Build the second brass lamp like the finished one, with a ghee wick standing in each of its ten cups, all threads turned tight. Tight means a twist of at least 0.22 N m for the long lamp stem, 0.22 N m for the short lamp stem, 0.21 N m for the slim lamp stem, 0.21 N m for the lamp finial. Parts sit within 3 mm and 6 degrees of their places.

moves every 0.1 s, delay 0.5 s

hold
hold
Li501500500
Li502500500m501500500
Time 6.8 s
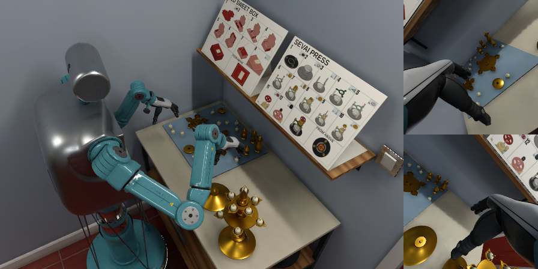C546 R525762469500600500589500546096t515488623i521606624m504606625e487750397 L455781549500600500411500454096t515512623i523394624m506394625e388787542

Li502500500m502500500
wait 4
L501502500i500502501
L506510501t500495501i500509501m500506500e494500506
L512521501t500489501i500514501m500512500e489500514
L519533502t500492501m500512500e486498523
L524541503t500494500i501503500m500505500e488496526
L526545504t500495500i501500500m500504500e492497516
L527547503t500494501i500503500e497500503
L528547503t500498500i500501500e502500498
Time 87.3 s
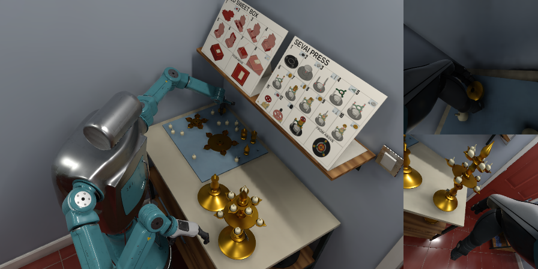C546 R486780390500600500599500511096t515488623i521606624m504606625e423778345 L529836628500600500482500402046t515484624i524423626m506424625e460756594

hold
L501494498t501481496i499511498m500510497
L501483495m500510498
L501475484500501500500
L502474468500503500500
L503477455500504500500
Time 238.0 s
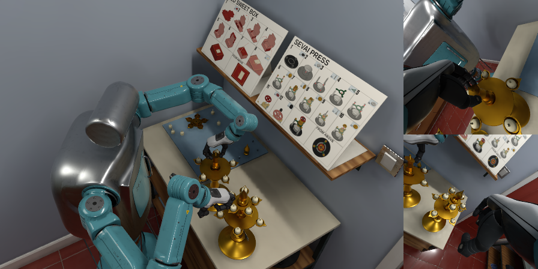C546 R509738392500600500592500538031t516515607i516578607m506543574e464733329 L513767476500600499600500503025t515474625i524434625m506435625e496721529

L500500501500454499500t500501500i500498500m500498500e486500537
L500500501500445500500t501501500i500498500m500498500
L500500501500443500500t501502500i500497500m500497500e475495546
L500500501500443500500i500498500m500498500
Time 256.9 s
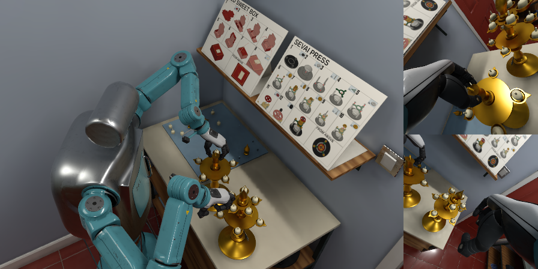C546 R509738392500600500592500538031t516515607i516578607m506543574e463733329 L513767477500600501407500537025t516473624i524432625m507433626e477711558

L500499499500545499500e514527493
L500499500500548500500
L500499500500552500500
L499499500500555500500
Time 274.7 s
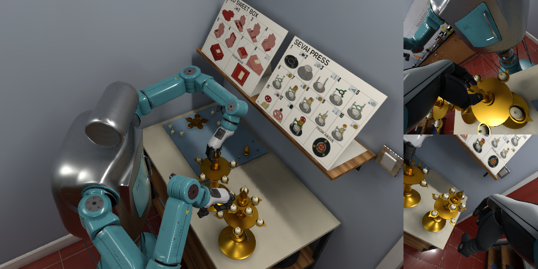C546 R509738392500600500592500538031t516515607i516578607m506543574e463733329 L513767477500600500566500575022t522472624i524435625m505434625e488723548

L500500500500454500500t495507500i499492500m501494500
L499500500500453500500t495505500e476488525
L500500500499454500500i500498500
L500499500499455500500t498500500
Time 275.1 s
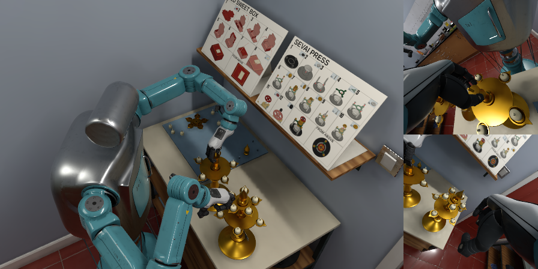C546 R509738392500600500592500538031t516515607i516578607m506543574e463733329 L513767477500600500554500584027t522475624i525433625m505432625e485723552

L499499500499456500500
L499500500500456500500
L500500499500455500500e504483490
L501499499500456500500
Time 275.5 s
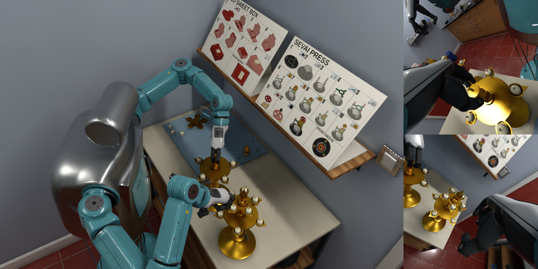C546 R509738392500600500592500538031t516515607i516578607m506543574e463733329 L513767477501600501490499600041t517481624i524425625m506426626e475718562

L501499499499470499500
hold
hold
L500500501
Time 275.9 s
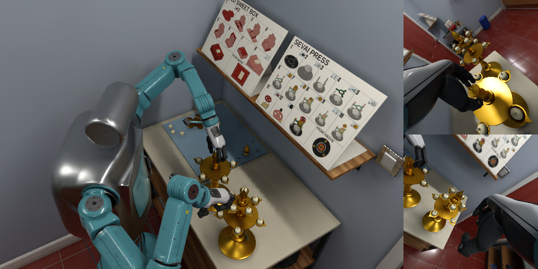C546 R509738392500600500592500538031t516515607i516578607m506543574e463733329 L513767477500600501432499574041t516481624i524425625m506426626e473712562

hold
L500497500
L500489500
L500482500
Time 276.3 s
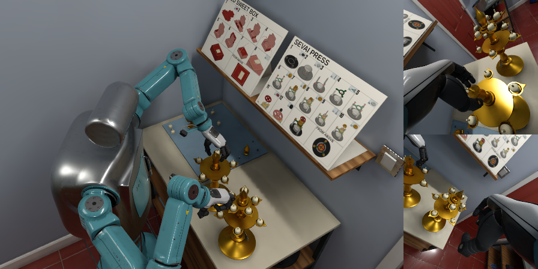C546 R509738392500600500592500538031t516515607i516578607m506543574e463733329 L513767477501600500411501546041t516481624i524425625m506426626e475709559

L500478500
L500480500500499501500
L500485500e497491498
L500491499e498492497
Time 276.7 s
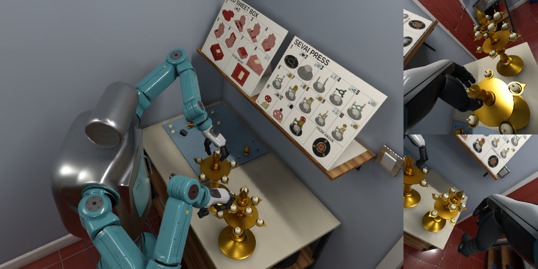C546 R509738392500600500592500538031t516515607i516578607m506543574e463733329 L513765477501600500411500546041t516481624i524425625m506426625e475709560

L500496500
hold
hold
hold
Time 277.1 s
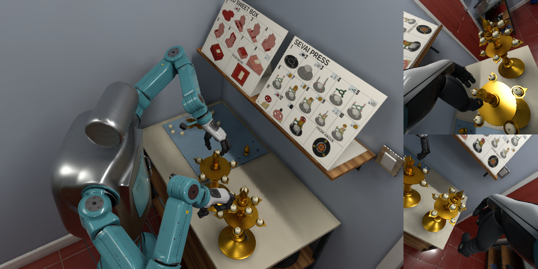C546 R509738392500600500592500538031t516515607i516578607m506543574e463733329 L513757477500600500411500545041t516481624i524425625m506426625e473705559

Lt499501500i499499500
Lt499507502i498492502m500507497
Lt499517502i496482502m499525479
Lt500522500i493475499m499528463
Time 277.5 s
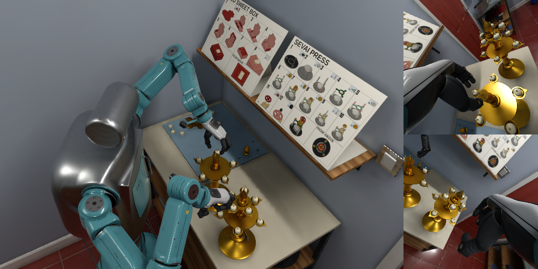C546 R509738392500600500592500538031t516515607i516578607m506543574e464733329 L513756477500600500411500545041t516481624i524425625m506426625e473704559

Lt501522497i495479496m501519459
Lt501516497i496488496m501507475
Lt500509498m501502486
hold
Lm500500496
B501498502
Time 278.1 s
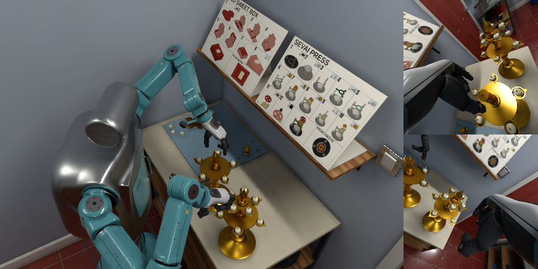C546 R509738392500600500592500538031t516515607i516578607m506543574e464733329 L513756477500600500411500545058t515500626i518402626m505453596e473704559

B505489512
B512476527
L501500497 B518464540
B523455549
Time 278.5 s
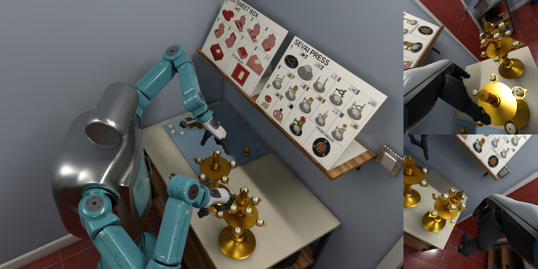C546 R509738392500600500592500538031t516515607i516578607m506543574e464733329 L513756477500600500411500545070t515512623i516398625m506457575e473704559

B525451554
B525452554
B522457549
B517466538
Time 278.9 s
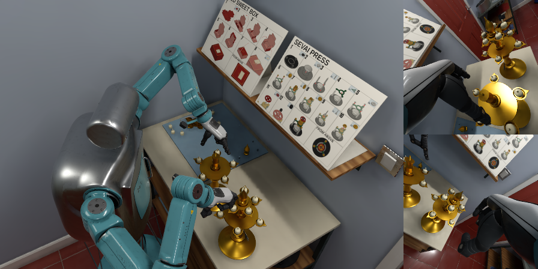C546 R515738391500600499590500544031t516515607i516578607m506543574e477733324 L514756476500600500408500540070t515512623i516398625m506456574e469704554

B511478525
B504492510
hold
hold
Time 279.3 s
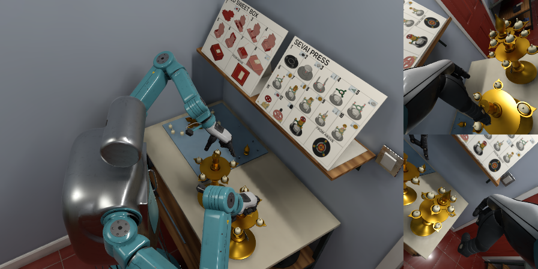C546 R534738387500600500582500558031t516515607i516578607m506543574e507733316 L519756471500600500403500525070t515512623i516398625m506456574e461704542

hold
hold
hold
hold
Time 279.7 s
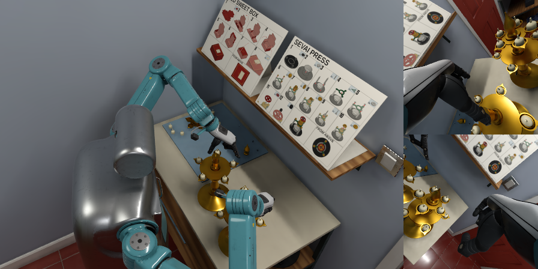C546 R541738387500600500578500563031t516515607i516578607m506543574e515733314 L521756470500600500402500518070t515512623i516398625m506456574e459704538

hold
L498505510500496500500t500494501i499501500
L496511521500491500500t500488501i499507500
L493517533500486500500t500488501i500509500
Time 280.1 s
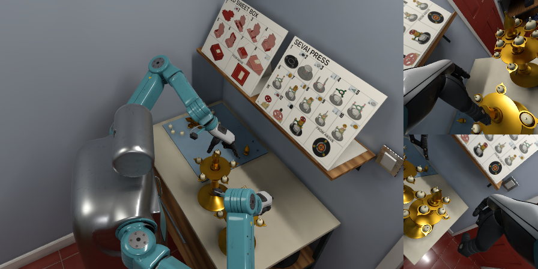C546 R541738388500600500578500563031t516515607i516578607m506543574e515733314 L521756470500600500402500519070t515512623i516398625m506456574e459704538

L492521542500483500500t500492502i500505501m500500499
L491523545500481500500t500498500i500498499m501500500
L491524546500481500500t500497499i500502499m500500501e472518513
L491524547500481500500t500492500i500508500m500500499
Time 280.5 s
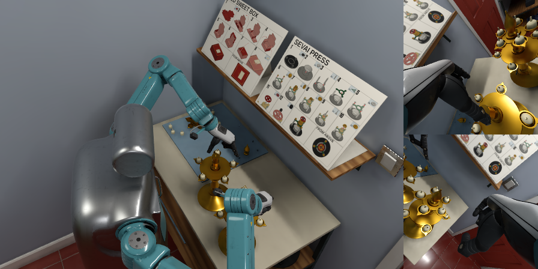C546 R541738388500600500578500563031t516515607i516578607m506543574e515733314 L520758473500600500401500515065t515509624i515401626m506456574e457706540

L491524547501481500500t500501500i500500499m499500500
L490524546501480500500t500501500i500500499
L491523546500480500500i500498500m500500501
L491523547500481500500
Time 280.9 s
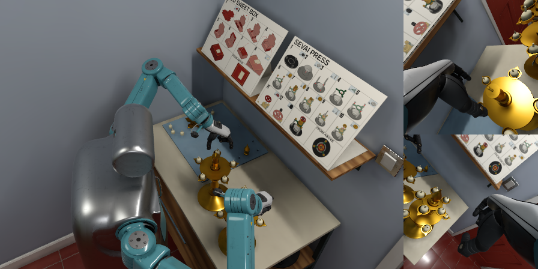C546 R541738388500600500578500563031t516515607i516578607m506543574e515733314 L517766490500600500401500489053t515499625i515406626m507456574e445715547

L491524547501481500500
L491524546501481501500
L491524546501480501500
L491523546501480500500
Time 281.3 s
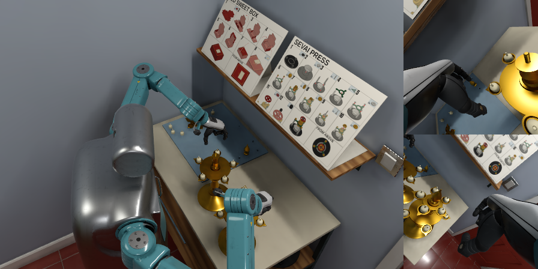C546 R541738388500600500578500563031t516515607i516578607m506543574e515733314 L513777510500600500408500462049t516497625i515409625m506457574e434723551

L490523547500481499500
L491524547500481500500
L491524546501481500500
L491523546501481500500
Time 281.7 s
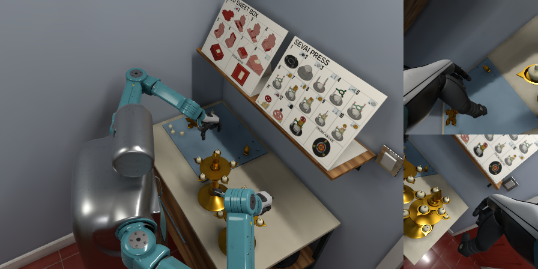C546 R541738388500600500578500563031t516515607i516578607m506543574e515733314 L509787530499600499422499437049t516497625i515409626m506456575e426729551

L491523546500480500500
L491523546500480500500
L491524546501481500500
L491523546501481500500
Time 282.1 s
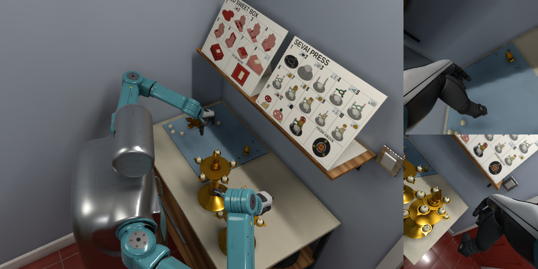C546 R541738388500600500578500563031t516515607i516578607m506543574e515733314 L505797550500600499443499418049t516497625i515409626m506456575e422732551

L491523546501481499500
L491523546501481499500
L492523546501481500500
L493520541501483500500
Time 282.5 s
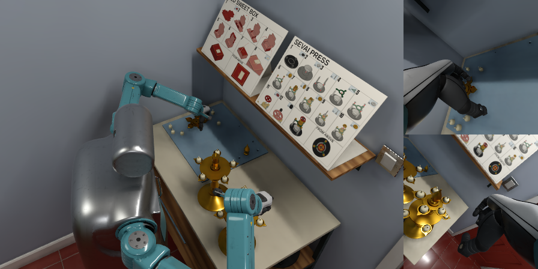C546 R541738388500600500578500563031t516515607i516578607m506543574e515733314 L501807570499600499469499405049t516497625i515409626m506456575e426733551

L494517535501485500500
L495513525500489500500
L497509517500493500500
L499504508
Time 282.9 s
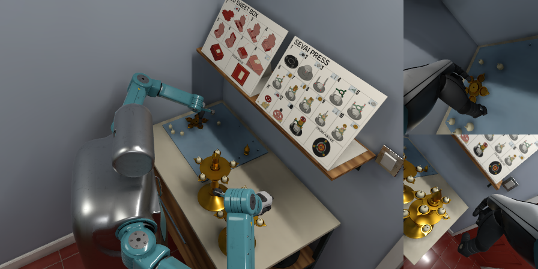C546 R541738388500600500578500563031t516515607i516578607m506543574e515733314 L497817590500600500497500400049t515497625i515409626m506456575e435735551

hold
hold
L500500500
hold
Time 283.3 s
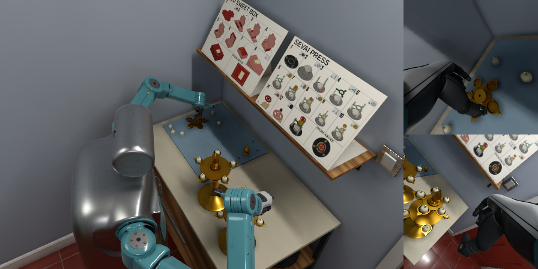C546 R541738388500600500578500563031t516515607i516578607m506543574e515733314 L495824603500600499517499401049t515497625i515409626m506456575e443739549

L500506500e505500499
L500517500
L501522501
L500522500
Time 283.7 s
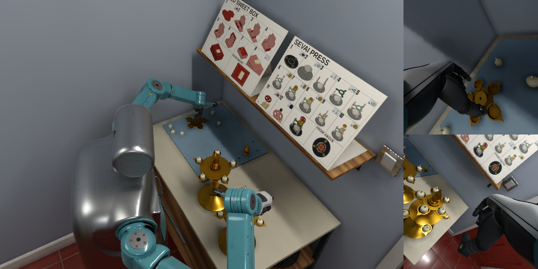C546 R541738388500600500578500563031t516515607i516578607m506543574e515733314 L495825605500600500518500402049t515497625i515409626m506456575e444740549

L500516500
L500511500
L500507500
hold
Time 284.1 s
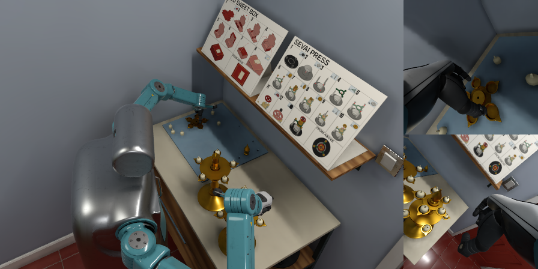C546 R541738388500600500578500563031t516515607i516578607m506543574e515733314 L495831605500600500518500402049t515497625i515409626m506456575e447742548

hold
hold
L500500492500501500500
L501500484500502500500
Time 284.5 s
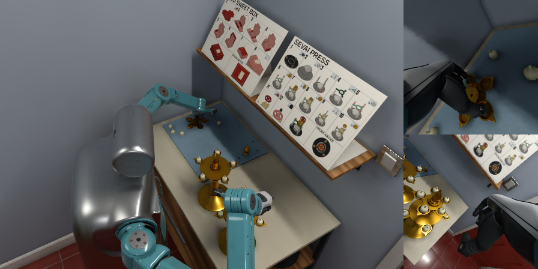C546 R541738388500600500578500563031t516515607i516578607m506543574e515733314 L495836605500600500518500402049t515497625i515409626m506456575e450746546

L501500477500504500500i500501499
L502501472500505500500t499500500i500500499
L502501469500505500500t500496500i500504500m500500498
L503500468500506500500m500500497
L503501467499506500500t500497500i500506501m500500497
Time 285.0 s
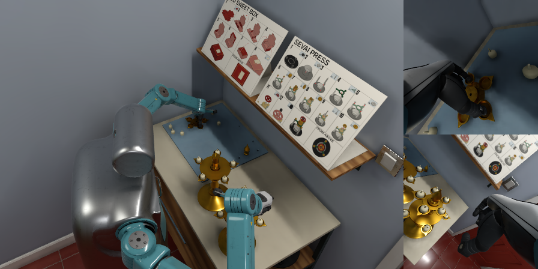C546 R541738388500600500578500563031t516515607i516578607m506543574e515733314 L495836603500600500517500402048t516496625i515409626m506456575e448744547

L502501467499506500500t500499500i500505501m500500497
L502501466499506500500t500501500i500504501
L502501467499505500500t500506500i500501500m500500503
L502501467499505500500t500507500i500500499
